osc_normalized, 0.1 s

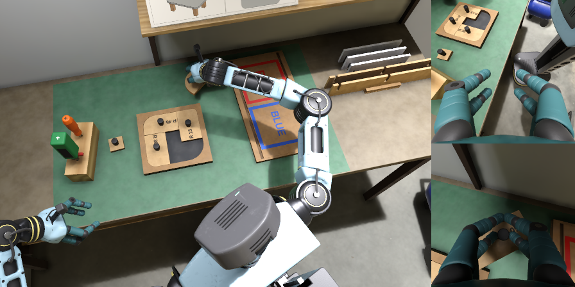R 674 -254 897, 69 -7 -72, -9 -100 0, 0, tips 19 -5 131, 19 8 131, -19 17 131, -19 -17 131. L 372 288 971, -4 -65 -76, -100 6 -1, 40, tips 19 28 131, 19 -28 131, -19 -28 131, -19 28 131. Base. Camera 1 115 1884, 36 -24 -90, -57 -82 0

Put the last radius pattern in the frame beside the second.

[-0.039, 0.039, 0.006, 0.000, 0.002, 0.109, 1.00, 0.000, 0.000, 0.000, 0.000, 0.000, 0.000, 0.000, 0.000, 0.000, 0.000, 0.000, 0.000, 0.000, 0.000, 0.000, 0.000, 0.000, 0.000, 0.28, 0.000, 0.000, 0.000, 0.000, 0.000, 0.000, 0.000, 0.000, 0.000, 0.000, 0.000, 0.000, 0.000, 0.000, 0.000]
